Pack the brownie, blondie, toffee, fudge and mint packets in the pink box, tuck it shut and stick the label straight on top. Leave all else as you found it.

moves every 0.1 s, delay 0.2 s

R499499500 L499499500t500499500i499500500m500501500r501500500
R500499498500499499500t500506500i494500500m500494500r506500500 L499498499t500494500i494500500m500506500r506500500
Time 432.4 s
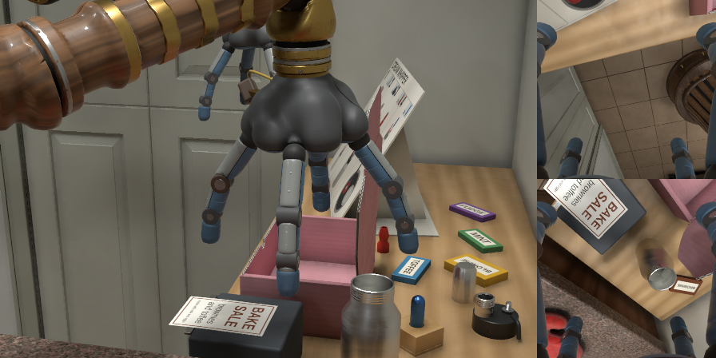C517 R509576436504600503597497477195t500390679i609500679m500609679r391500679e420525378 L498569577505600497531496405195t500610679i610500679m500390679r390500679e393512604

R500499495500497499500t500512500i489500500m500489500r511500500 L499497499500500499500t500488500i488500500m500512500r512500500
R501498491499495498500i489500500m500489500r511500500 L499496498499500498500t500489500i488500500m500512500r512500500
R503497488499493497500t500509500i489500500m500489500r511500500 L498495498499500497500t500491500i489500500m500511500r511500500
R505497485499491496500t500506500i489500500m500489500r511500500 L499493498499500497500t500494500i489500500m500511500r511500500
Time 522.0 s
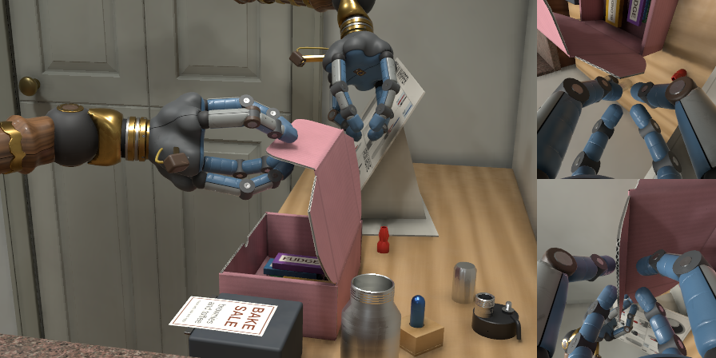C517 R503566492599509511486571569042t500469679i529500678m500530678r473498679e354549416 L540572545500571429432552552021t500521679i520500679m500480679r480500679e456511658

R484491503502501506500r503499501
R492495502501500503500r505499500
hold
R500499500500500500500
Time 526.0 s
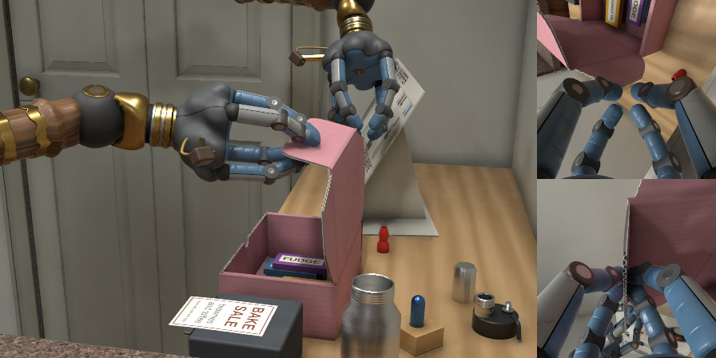C517 R512565489599513509485568572004t500488678i512501678m500512678r489499679e358553420 L540571545501571429432552552021t500521679i520500679m500480679r480500679e456511658

R501516499489501489500
R502514498490501491500i485498491m499484490r519503489e494515527
R503514498490501492500t500506497i490499495m499490495r512503494e506503508
R504516497488502491500t500501499i498500499m500499499r502502499
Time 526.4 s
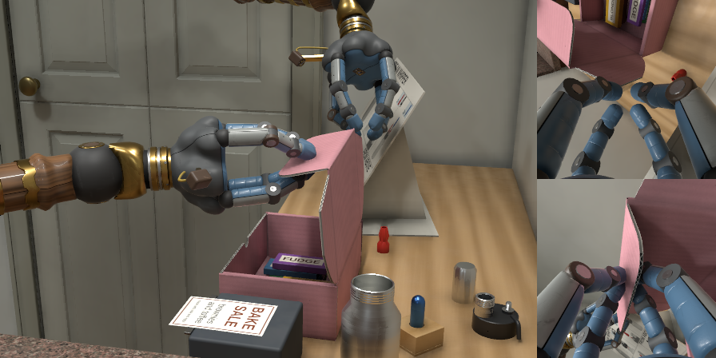C517 R511571489599495509499581559004t500488678i512501678m500511678r488498679e347566438 L540571545501571429432552552021t500521679i520500679m500480679r480500679e456511658

R504512498491502494500t500500499i500500499m500501500r500502500
R500502499501500502500t500500499i501500499m500502499r499503499
R496494500509499508500t500500499i501500499m500502500r499504499
R494489500511499509500t500499499i502500499m499503500r498504499
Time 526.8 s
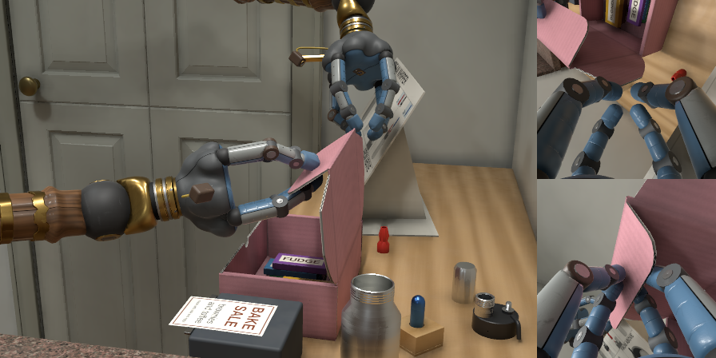C517 R513575489598483509511588546008t500485679i514501679m501513679r487494680e351566439 L540572545501571429432552552021t500521679i520500679m500480679r480500679e456511657

R494487500511499509500t500493500i508500500m499509500r491504499
R493488500511499510500t500485500i513499500m499514500r483504499
R492488501510499511500t500479500i517499501m500518501r476505499
R486487504508500511500t500485500r479504498
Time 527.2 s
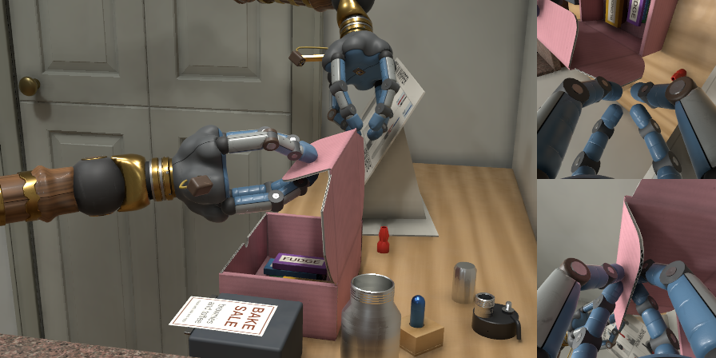C517 R511571489599494509500581559014t500482678i516501678m500516678r484497679e346568441 L540571545501571429432552552021t500521679i520500679m500480679r480500679e456511658

R477485506506501511500t500495501r484503499
R472483507505501510500t500502501m500503500r491502499
R472483508505500510500r503500501
R476486507504500509500i501500500r508498502
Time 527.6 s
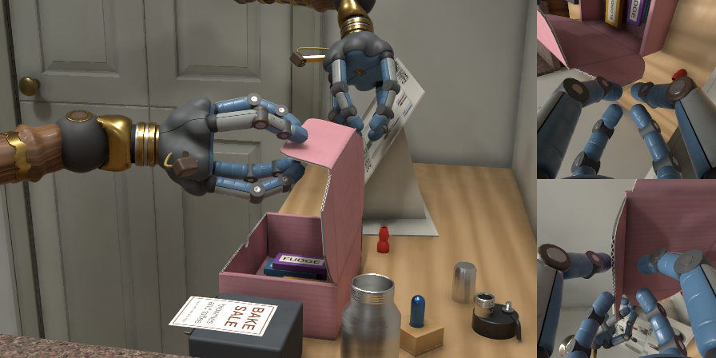C517 R505566491599509509487571569050t500463678i532500679m500533679r460501677e350558424 L540572545500571429432552552021t500521679i520500679m500480679r480500679e456511658

R481489505503501507500r509498502
R488493503502501504500
hold
Rr502500500
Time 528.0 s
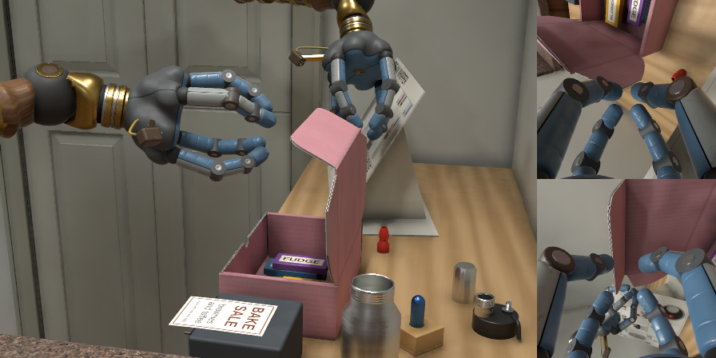C517 R495561494597521509479565573048t500466679i533500679m500533679r463500679e351550415 L540572545501571429432552552021t500521679i520500679m500480679r480500679e456511658

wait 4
R499499499
hold
R499499499
hold
hold
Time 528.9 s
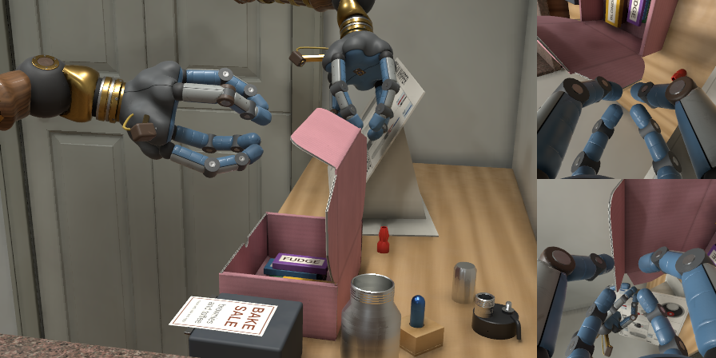C517 R494560494597523509478564574048t500466679i534500679m500533679r466500679e351549415 L540572545501571429432552552021t500521679i520500679m500480679r480500679e456511658

R498501494502499503500t500505500i496500500m500495500r505500500
R497503486505499506500t500510500i490500500m500490500r510500500
R497505478507499508500t500512500i488500500m500488500r512500500
R497507472509499511500t500503499i496500499m500496499r504500499e499472474
R497509468510499513500t500507497i490500496m500490496r510500496
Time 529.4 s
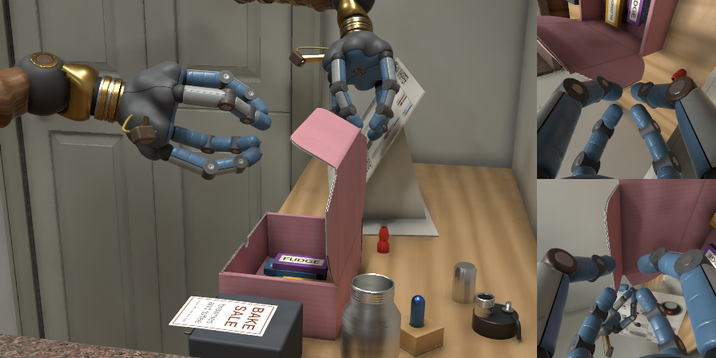C517 R493561491596527510475560576040t500470679i531500679m500530679r470500679e351546411 L540572545501571429432552552021t500521679i520500679m500480679r480500679e456511658

R498510466510498514500t500502500i497500500m500497500r503500500
R499509465511498515500t500505499i494500498m500494498r506500498
R499509466511498515500t500507497i491500495m500491495r510500495
R501509466511498515500t500499500i500500501m499500500r501500500
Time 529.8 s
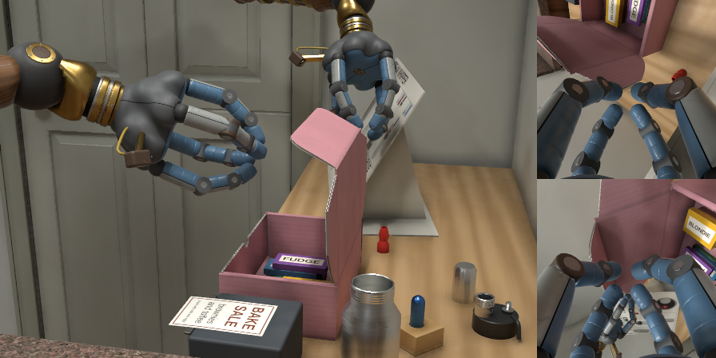C517 R493566478590541517465543583021t500479677i520500677m500520677r480500677e350531399 L540572545501571429432552552021t500521679i520500679m500480679r480500679e456511658

R502509467510498514500t500502499i496500499m500496499r504500499
R503507471509498513500t500496503i506500504m500506504r493500504e523438482
R504507475509498512500t500500501i500500499m500501500r499500500e529438488
R504506479508498511500t500498502i504500503m500505503r495500503e535434493
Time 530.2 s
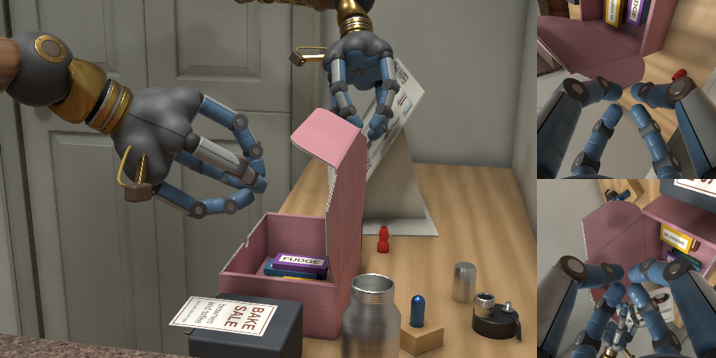C517 R493571463578556527456519588016t500481677i517500677m500517676r484500676e354506386 L540572545501571429432552552021t500521679i520500679m500480679r480500679e456511658

R505505482506499510500i502500502e541435500
R505505485505499508500
R504505487505499508500r499500500
R505504488505499508500
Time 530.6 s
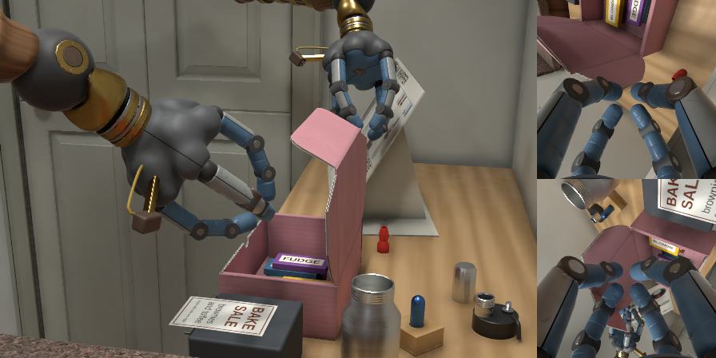C517 R495574454568564536453501588021t500480679i520500679m500520679r480500679e366480383 L540572545501571429432552552021t500521679i520500679m500480679r480500679e456511658

R507503488505499507500
R508502488505499507500e561448541
R508501489504499507500e543473531
R508503490504499507500e526495518
